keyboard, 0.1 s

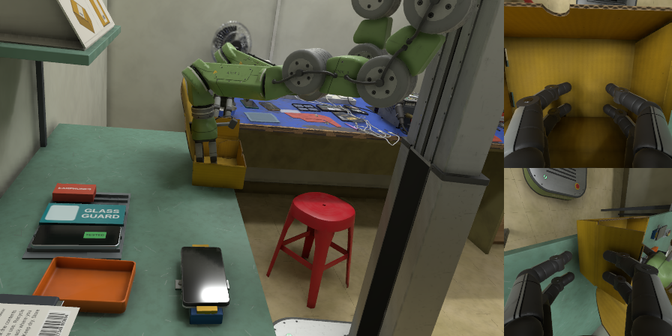R -49 413 1300, 0 78 -62, 10 -62 -78, 45, tips 19 -31 147, 18 30 146, -18 31 146, -18 -30 147. L -62 475 1126, 18 98 1, 10 0 -100, 50, tips 19 33 146, 18 -33 147, -18 -34 147, -18 33 146. Base. Camera 1336, 5 38 92, 99 -13 0

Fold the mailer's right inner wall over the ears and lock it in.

R> d2 r1 s6 k1 q1 l2 L> d1 f6 s1 l1
